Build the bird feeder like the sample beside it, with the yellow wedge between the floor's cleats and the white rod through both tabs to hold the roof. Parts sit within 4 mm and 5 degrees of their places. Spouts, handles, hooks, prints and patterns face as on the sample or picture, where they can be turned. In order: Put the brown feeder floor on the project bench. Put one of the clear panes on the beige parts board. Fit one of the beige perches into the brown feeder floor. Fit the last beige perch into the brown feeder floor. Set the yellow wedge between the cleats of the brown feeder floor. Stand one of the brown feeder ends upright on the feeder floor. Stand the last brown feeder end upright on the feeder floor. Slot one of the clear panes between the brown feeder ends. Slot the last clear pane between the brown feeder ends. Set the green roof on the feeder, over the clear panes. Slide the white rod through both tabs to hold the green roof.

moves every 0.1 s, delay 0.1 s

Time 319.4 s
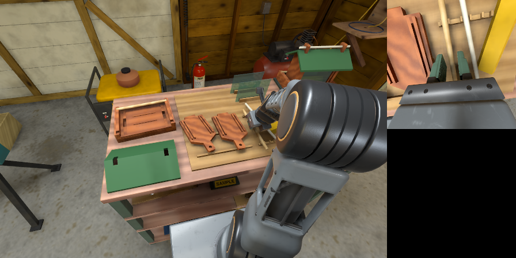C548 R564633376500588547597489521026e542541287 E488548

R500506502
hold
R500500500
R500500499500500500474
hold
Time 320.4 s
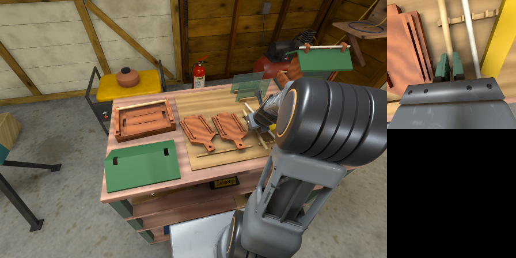C548 R563636376500588547597488521010e542541289 E488548

R500499500499501503500
R500498500498501508500
R500498500497501512500
R500497500497501513500
R500497500497501515500
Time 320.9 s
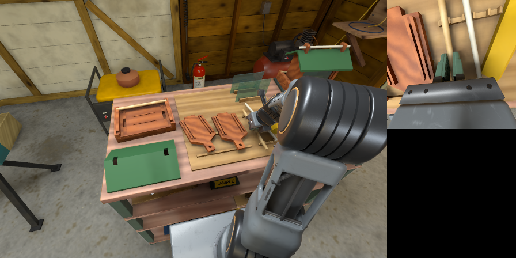C548 R563636376490589544598501521010e544542290 E488548

R501496500497500516500
R501496500497500516500
R500499500497500516500
R500499500496500515500
R500499500497500514500
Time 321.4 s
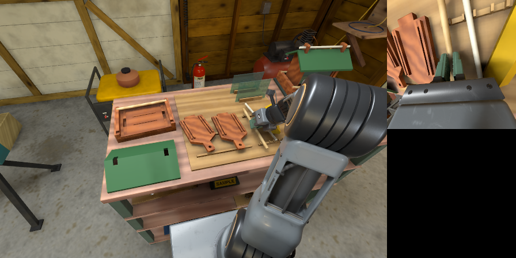C548 R563635376464585540593530520010e549544295 E488548

R500499500498500508500
R500500500499500503500
hold
hold
hold
hold
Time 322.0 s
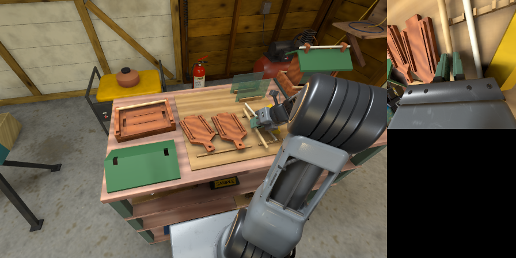C548 R563634376456582537590540519010e552545298 E488548

R500494500
R499487500
R495480501500497500500
R488476502501494499500
R477478505503489499500
R467482507504485498500
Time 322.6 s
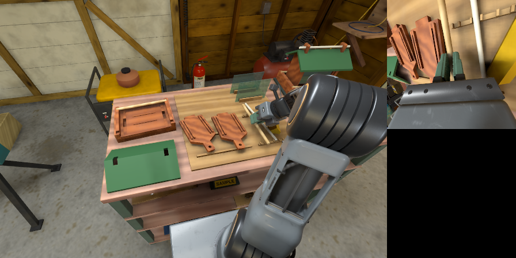C548 R561627377455582536589539523010e549544295 E488548

R461487509504482498500
R458490508504482498500
R456492507504482498500
R455493507505482497500
R454494505505481498500
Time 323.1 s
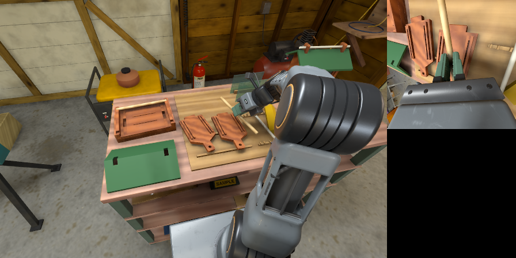C548 R541620381449582527579533552010e544543295 E488548

R453494504505481498500
R453496503504482498500
R453496501504482498500
R453497500504482498500
R453497498505482498500
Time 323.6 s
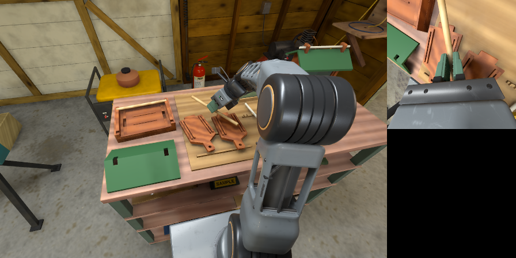C548 R517618383446583516559524577010e538544298 E488548

R452498497505482498500
R453498496505482497500
R454499495504481497500
R453500493504481498500
R454501491504482498500
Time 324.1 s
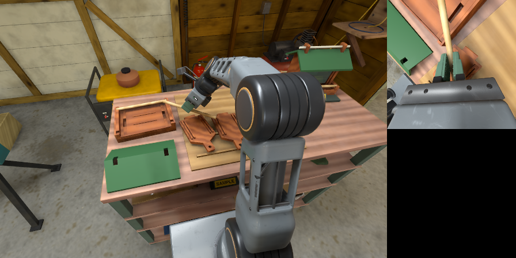C548 R492617381447585504530514594010e530545301 E488548

R455501490504482498500
R456501489505482498500
R457503488504482498500
R459505487504482498500
R461507487504482498500
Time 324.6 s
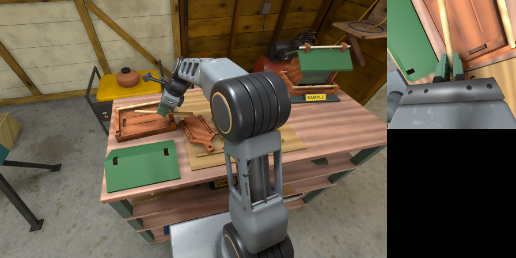C548 R468617376451587493498506600010e522548304 E488548

R465510486504484498500
R470513487503487498500
R482515492502492499500
R493513497
R500508499
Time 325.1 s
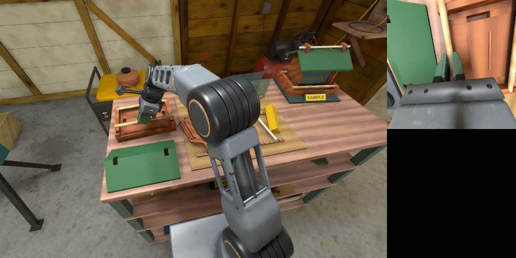C548 R451623369457589487472501596010e513552307 E488548

hold
hold
hold
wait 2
R500501500
R499503500
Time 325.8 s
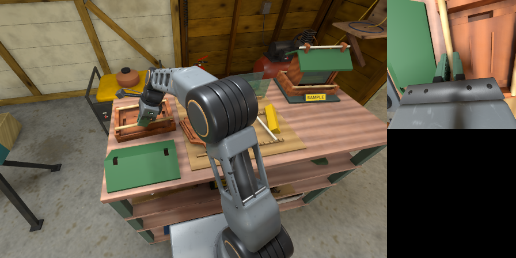C548 R451625369457589487472501596010e513552308 E488548

R499506500
R499506500
R500506500
R500506500
R500506500
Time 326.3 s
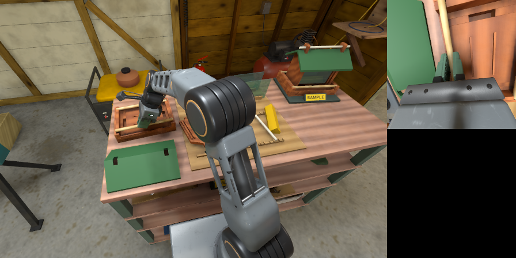C548 R451628369457589487472501596010e512553308 E488548

R500506500
R500506500
R501505500
R501503500
hold
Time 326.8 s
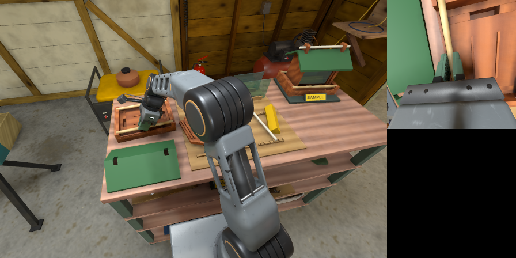C548 R451631369457589487472501596010e512554309 E488548

hold
R500500500500500500512
hold
hold
hold
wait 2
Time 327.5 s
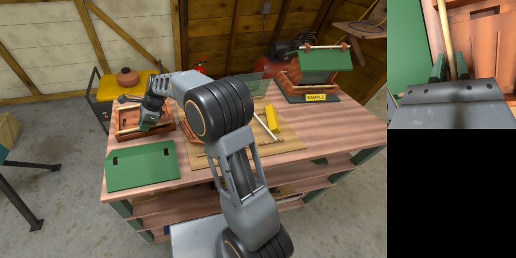C548 R451631369457589487472500596022e512554309 E488548

hold
hold
R501494501
R503487501500500500534
R510479502500503500500
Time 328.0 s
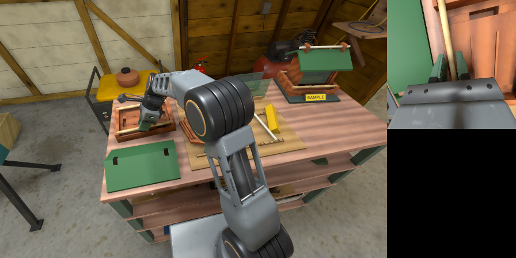C548 R451629369457589487472500596022e512554309 E488548

R518474502500507500500
R528475504500513500500
R535481505500517500500
R539487506500519500500
R541489506500519499500
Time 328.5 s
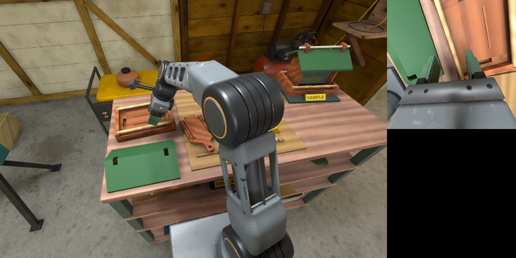C548 R464618371455589496492500600056e519548302 E488548

R543491507500519499500
R544493507499519500500
R545494507499519500500
R546495506500519499500
R546496506500519499500
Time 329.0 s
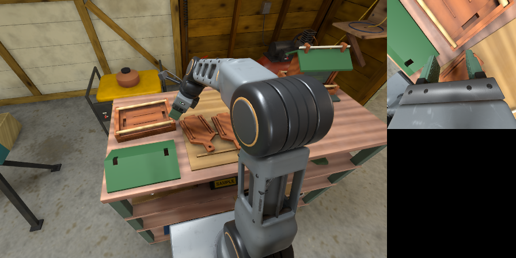C548 R487614375456589511527501596056e528542293 E488548

R547497506500519500500
R548498507500520500500
R547499507500520499500
R548499507500519499500
R548499507500519499500
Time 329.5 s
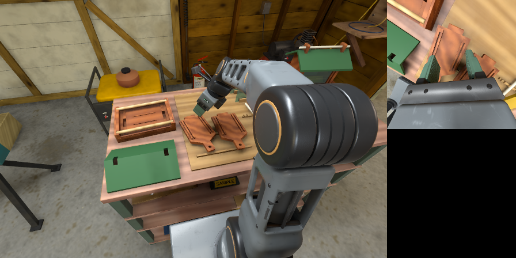C548 R512613378463589526559501581056e534540286 E488548

R548500506500519500500
R548501506500519500500
R548502506499519499500
R548502507499519499500
R548503507500520499500
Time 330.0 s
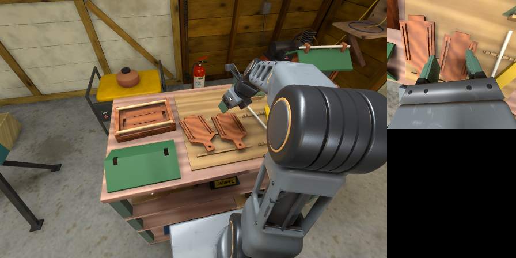C548 R537613381474590536583501556056e538540285 E488548

R548503506500520499500
R547504506500519499500
R546505507500519500500
R546506507500519500500
R545507506500519499500
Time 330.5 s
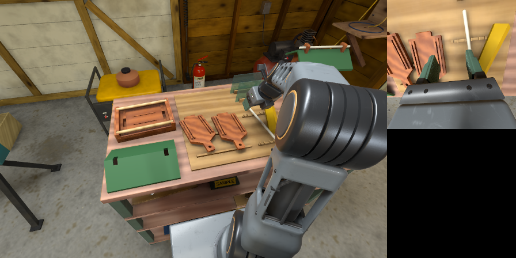C548 R562615384489590543597501523056e542541288 E488548

R544508506500519499500
R542509506500519499500
R539513507500517500500
R534516507500514500500
R522515507500509499500
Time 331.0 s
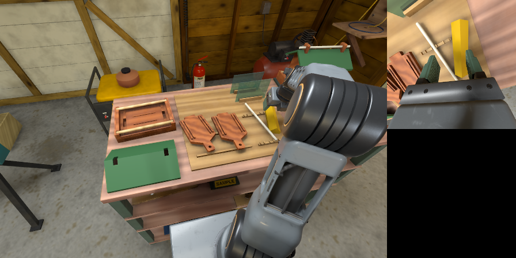C548 R584621388503590544600501491056e548544295 E488548

R509512504500504499500
R501507502
hold
R500501500
hold
hold
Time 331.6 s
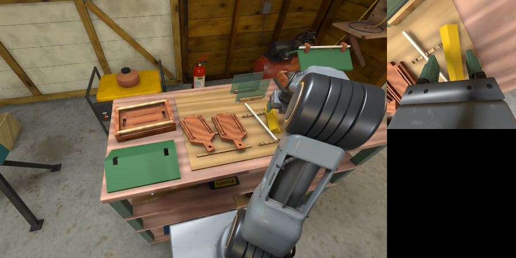C548 R588625389506590543599500485056e551546299 E488548

R500504501
R500508501
R500514502
R500517502
R500518503
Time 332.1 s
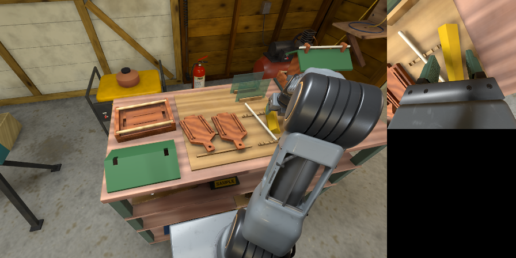C548 R588629390506590543599500485056e552547300 E488548

R500515502
R500512502
R500510501
R500506501
hold
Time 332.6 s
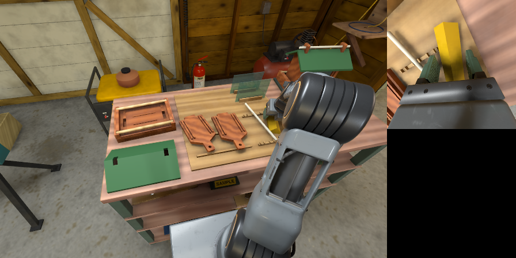C548 R588636391506590543599500485056e553549304 E488548

hold
R500499500500500500460
R500499500500500500460
R500500500500500500460
hold
hold
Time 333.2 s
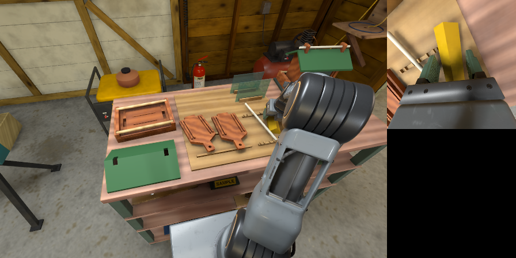C548 R588636391506590543599500485052e553549304 E488548

R500500500500500500460
R500500500500500500490
R500500500500500500490
R500499500500500500490
R500497500
R500493500
R500487500
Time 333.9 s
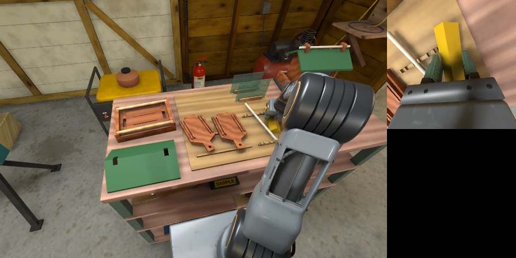C548 R588636391506590543599500485043e553549304 E488548

R500483500
R500484500
R500489500
R500495500
R500498500
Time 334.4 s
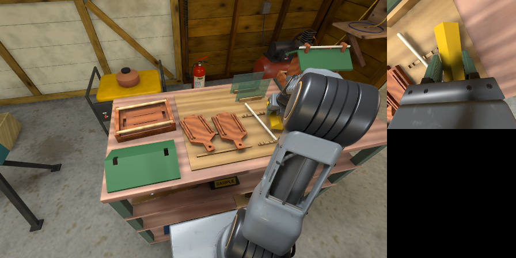C548 R588629391506590543599500485043e552547302 E488548

hold
hold
R499494499
R495488498500498500500
R485483492500492500500
R473483486500487500500
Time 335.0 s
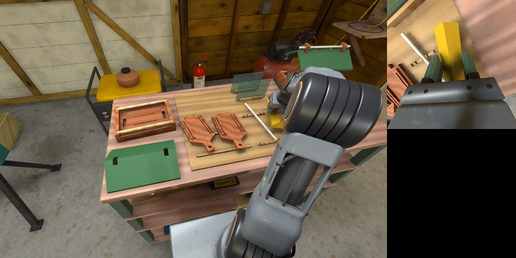C548 R588626390506590544599500486043e551546300 E488548

R464485482500483500500
R458490481500481500500
R454493482500480501500
R452495482499480501500
R450496484499479500500
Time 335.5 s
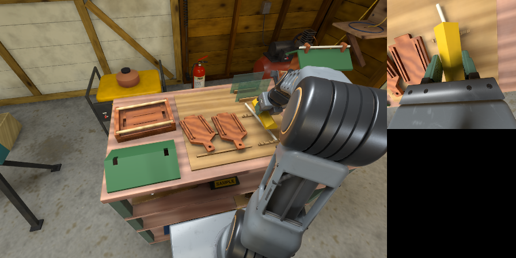C548 R569620382493590544599500516043e544541289 E488548

R449497485500479500500
R448498487500479501500
R448499488500480501500
R447499491500480500500
R446499492500480500500
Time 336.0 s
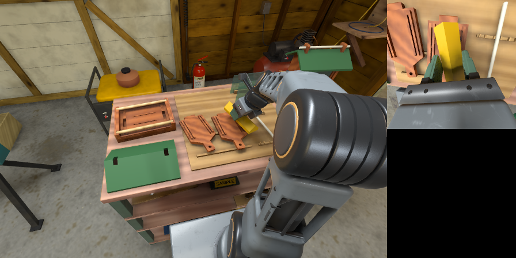C548 R542619374477590538586500551043e538539280 E488548

R445500494500479500500
R445500496500479501500
R445500498499480501500
R445500500499480500500
R446501502500480500500
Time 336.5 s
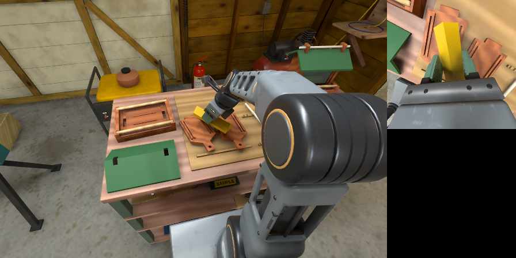C548 R514618371466590527562500578043e535539281 E488548

R446501504500479501500
R446502506500479501500
R447502508500480501500
R448502509500480500500
R448502511500480500500
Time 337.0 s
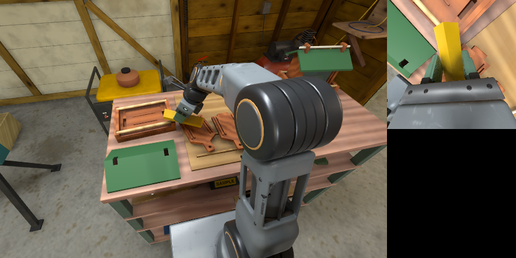C548 R486619373458590513530500596043e529542292 E488548

R450504513500480501500
R451504514500480501500
R453505515500480501500
R455507515500481500500
R459511516501483500500
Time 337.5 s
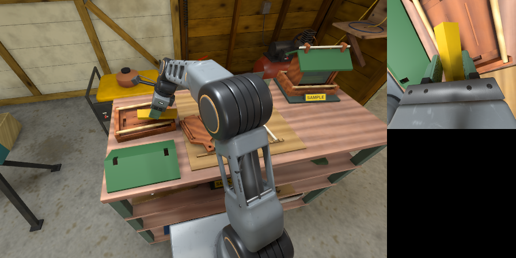C548 R460620380456590496493501600043e516552309 E488548

R465513515501486501500
R477515511500491501500
R490514505
R498508501
hold
